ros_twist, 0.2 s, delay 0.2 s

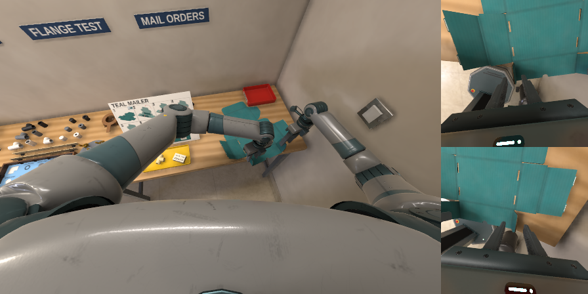R 547 -376 72, -6 13 -99, 44 -89 -15, 50. L 442 -171 73, -1 1 -100, 44 -90 -1, 40. Base. Head 1 63. Camera 120 -3 831, 45 1 -89, 2 -100 0

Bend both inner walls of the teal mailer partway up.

right_twist: {linear: {x: 0.000, y: 0.002, z: -0.001}, angular: {x: 0.00, y: 0.00, z: 0.00}}
right_gripper: {position: 0.050}
left_twist: {linear: {x: -0.002, y: -0.002, z: -0.002}, angular: {x: 0.00, y: 0.00, z: 0.00}}
left_gripper: {position: 0.040}
cmd_vel: {linear: {x: 0.000, y: 0.000}, angular: {z: 0.00}}
head: {pan: 0.00, tilt: 0.00}
